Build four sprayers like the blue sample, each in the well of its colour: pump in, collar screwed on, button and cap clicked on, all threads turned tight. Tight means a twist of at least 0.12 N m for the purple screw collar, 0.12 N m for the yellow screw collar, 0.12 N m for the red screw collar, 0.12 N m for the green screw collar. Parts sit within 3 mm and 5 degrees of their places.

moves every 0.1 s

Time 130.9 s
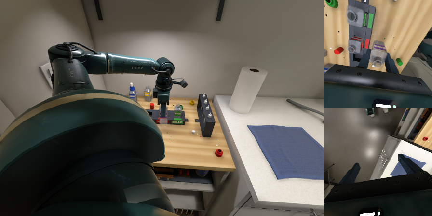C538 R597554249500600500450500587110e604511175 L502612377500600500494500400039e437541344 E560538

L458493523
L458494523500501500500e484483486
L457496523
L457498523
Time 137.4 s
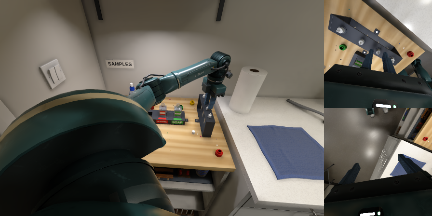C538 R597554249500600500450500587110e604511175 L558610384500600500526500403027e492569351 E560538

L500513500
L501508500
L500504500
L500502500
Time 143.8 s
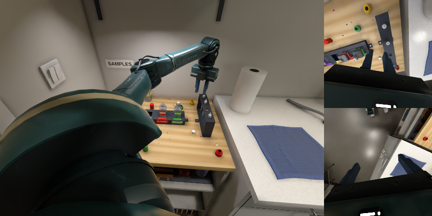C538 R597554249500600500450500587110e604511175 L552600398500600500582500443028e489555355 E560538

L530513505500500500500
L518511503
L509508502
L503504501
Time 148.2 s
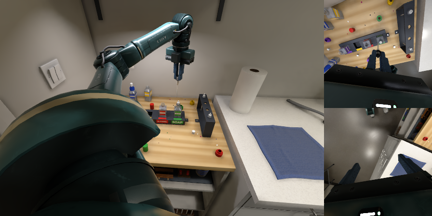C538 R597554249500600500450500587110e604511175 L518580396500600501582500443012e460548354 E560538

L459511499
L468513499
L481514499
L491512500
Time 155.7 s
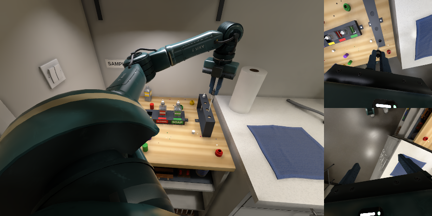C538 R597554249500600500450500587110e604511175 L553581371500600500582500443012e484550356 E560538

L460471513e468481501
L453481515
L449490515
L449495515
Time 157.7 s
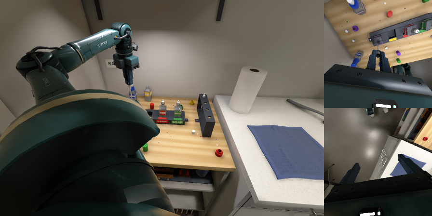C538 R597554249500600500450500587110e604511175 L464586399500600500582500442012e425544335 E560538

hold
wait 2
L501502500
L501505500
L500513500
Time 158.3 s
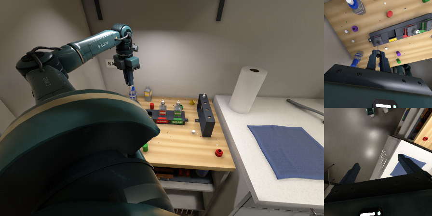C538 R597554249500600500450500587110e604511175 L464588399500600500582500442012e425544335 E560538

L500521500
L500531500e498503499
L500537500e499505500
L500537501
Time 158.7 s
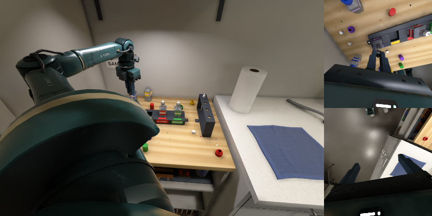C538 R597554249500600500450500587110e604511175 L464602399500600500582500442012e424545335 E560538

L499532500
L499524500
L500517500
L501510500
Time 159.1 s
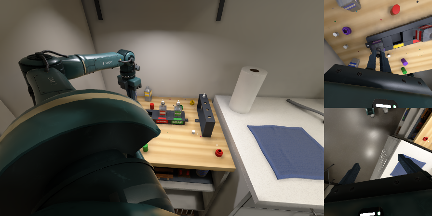C538 R597554249500600500450500587110e604511175 L464611399500600500582500442012e425545335 E560538

L500506500
L500503500
hold
hold
L500501500500500500513
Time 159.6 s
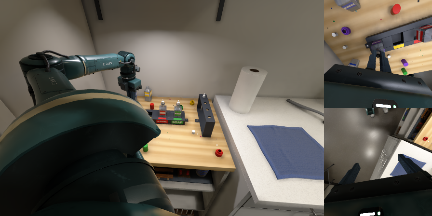C538 R597554249500600500450500587110e604511175 L464612399500600500582500442012e425545335 E560538

hold
hold
hold
L500498500
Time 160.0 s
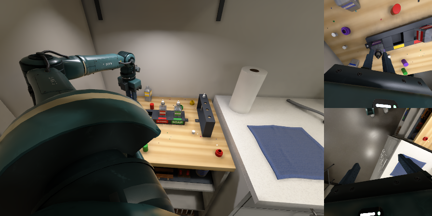C538 R597554249500600500450500587110e604511175 L464613399500600500582500442025e425545335 E560538

L500489500
L501478499500499500500
L508469496500497500500
L516466491500495500519
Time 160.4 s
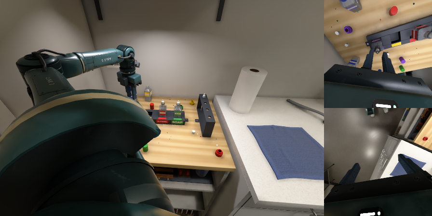C538 R597554249500600500450500587110e604511175 L465604398500600500583500444025e424544335 E560538

L527472484500492500500
L537482478500489500500e504502504
L543491475500488501500e508505508
L544497475500487500500
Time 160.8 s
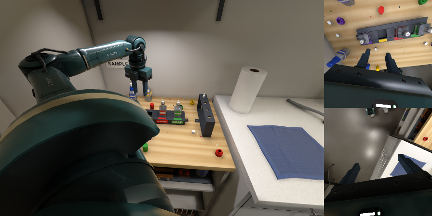C538 R597554249500600500450500587110e604511175 L477596391500600500589500455044e426545336 E560538

L544502475500487500500
L544506474500487500500
L544508474500486500500
L543509475500486500500
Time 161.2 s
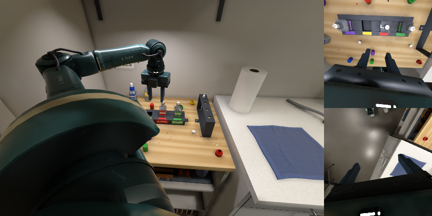C538 R597554249500600500450500587110e604511175 L498598378499600501597501475044e433546341 E560538

L543510475499487500500
L543511475500487499500
L543513475500487499500
L542514475500487500500
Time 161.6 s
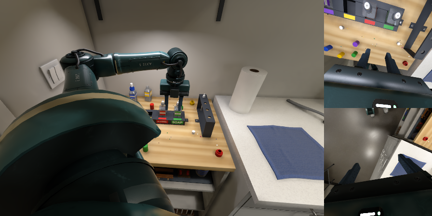C538 R597554249500600500450500587110e604511175 L517602367500600500600500494044e444547348 E560538

L542515476500487500500
L542515476500487500500
L541517475500487500500
L541518476500488499500
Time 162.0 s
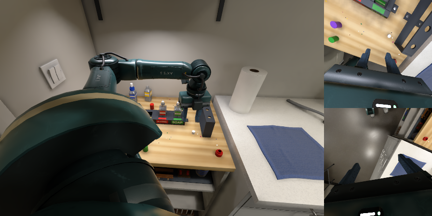C538 R597554249500600500450500587110e604511175 L535609356499600500599501513044e460551354 E560538

L541519476500488499500e541508506
L541520477500488500500e542508504
L540521477501488500500e543511501
L538523478501488500500e539512499
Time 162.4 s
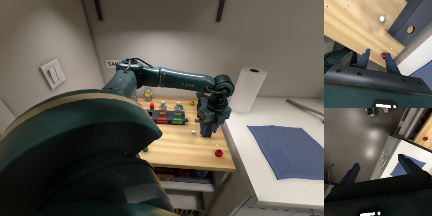C538 R597554249500600499450500587110e604511175 L552618346499600500595501530044e478556355 E560538

L532523481500490499500
L525521485500492499500
L515518490500495500500
L508513496
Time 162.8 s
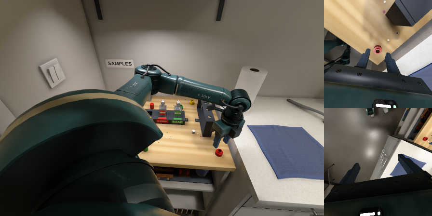C538 R597553249500600500450500587110e604510175 L563626339499600500591501542044e490560354 E560538

L503507499
L500502500500500499500
hold
L500500500
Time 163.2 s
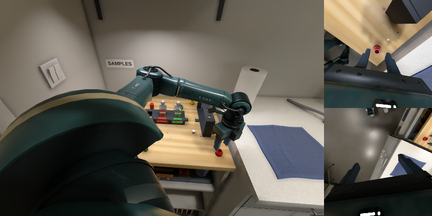C538 R597553249500600500450500587110e604510175 L563628339500600500591500542044e491560354 E560538

hold
hold
hold
L500509497
L501518495
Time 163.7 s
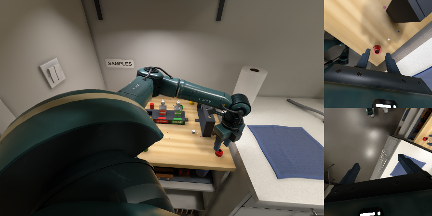C538 R597553249500600500450500587110e604510175 L564631338500600500591500542044e491561354 E560538

L500522496
L500521499
L499516500
L500511500
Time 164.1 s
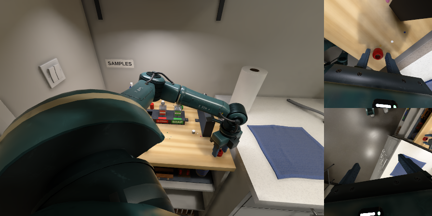C538 R597553249500600500450500587110e604510175 L564638338500600500591500542044e492565353 E560538

hold
hold
hold
L500500500500500500482
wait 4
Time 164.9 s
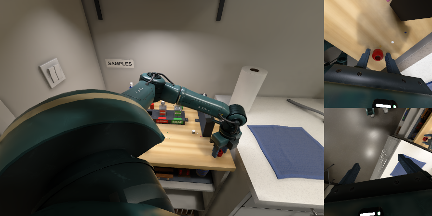C538 R597553249500600500450500587110e604510175 L564639338500600500591500542044e492565352 E560538

hold
hold
hold
hold
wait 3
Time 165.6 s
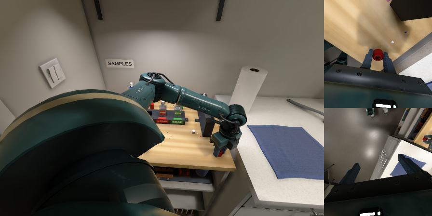C538 R597553249500600500450500587110e604510175 L564639337500600500591500542029e492565352 E560538

L500489500
L499478502500499500500
L493469507500496500500
L485466514500492500500
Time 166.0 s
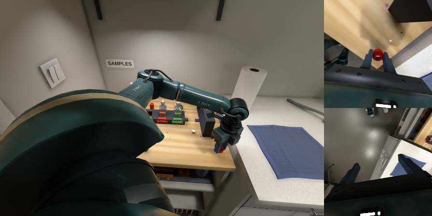C538 R597553249500600500450500587110e604510175 L562631339500600500590500544029e490562354 E560538

L478467521500489500500
L473471526500487500500
L469475529500485500500
L467478530500484500500
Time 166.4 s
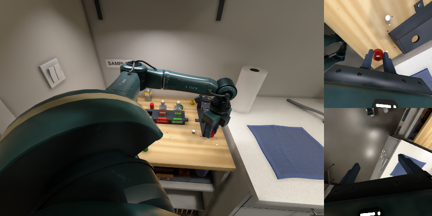C538 R597553249500600500450500587110e604510175 L552618349500600500580500560029e477556355 E560538

L466481531500483501500e466486499
L466483532500483501500
L466485533500483500500
L466487532500483500500
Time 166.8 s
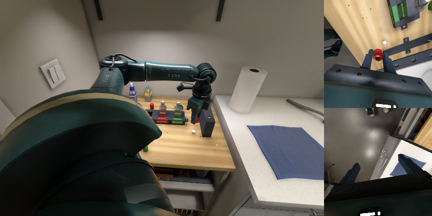C538 R597554249500600500450500587110e604511175 L537612363500600500562500578029e462552354 E560538

L466488532500483500500
L467489532500483500500
L466490532500483500500
L466491532500483500500
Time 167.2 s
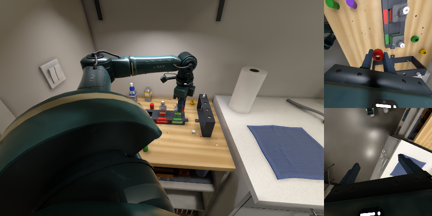C538 R597554249500600500450500587110e604511175 L525607375500600500543500590029e452549351 E560538

L466493532500483500500
L467494532500484500500
L470496528500485501500
L475499523500488501500
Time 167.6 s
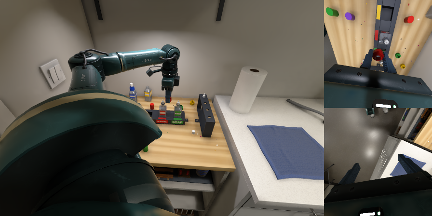C538 R597554249500600500450500587110e604511175 L509604390500600500517500598029e446548349 E560538

L482501516501491500500
L490503510501495500500
L496502505
L499501502
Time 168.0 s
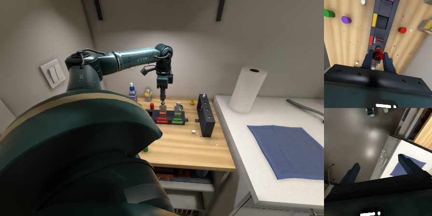C538 R597554249500600500450500587110e604511175 L504605395500600500509500600029e444548348 E560538

L500500500500500500500
hold
hold
L501505500
L501511500
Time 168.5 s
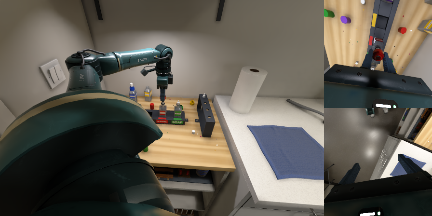C538 R597554249500600500450500587110e604511175 L504606395500600500509500600029e444548348 E560538

L501515500
L500517499
L500515499
L500510500
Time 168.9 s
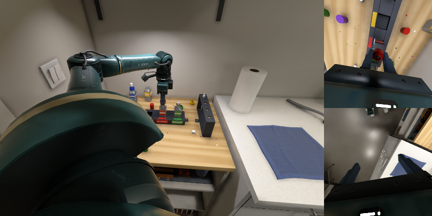C538 R597554249500600500450500587110e604511175 L504613395500600500509500600029e445549349 E560538

L500507500
L500504500
L500502500
hold
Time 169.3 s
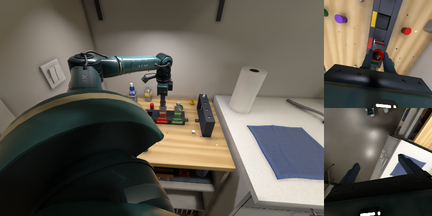C538 R597554249500600500450500587110e604511175 L504614395500600500509500600029e445549349 E560538

hold
L500501501500514500500
L500501501500530500500
L500501500500544500500
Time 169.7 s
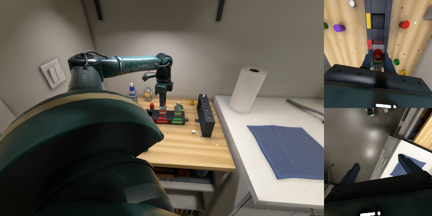C538 R597554249500600500450500587110e604511175 L504614395500600500537500593029e445549349 E560538

L500501500500553500500
L500501500500557500500
L500501500500558500500
L500501501499558500500
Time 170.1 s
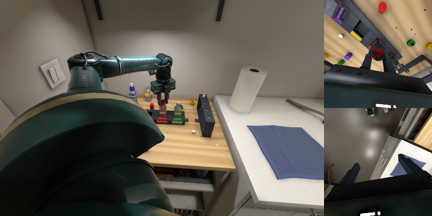C538 R597554249500600500450500587110e604511175 L504614395500600500594500535029e445549349 E560538

L500501501499558500500
L500501500500558500500
L500501500500558500500
L499501500500558500500
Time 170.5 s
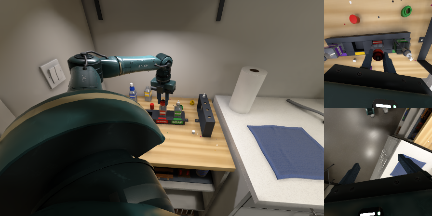C538 R597554249500600500450500587110e604511175 L504614395500600500588500453029e445549349 E560538

L499501500500558501500
L500501500500558501500
L500501501499558500500
L500501501499558500500
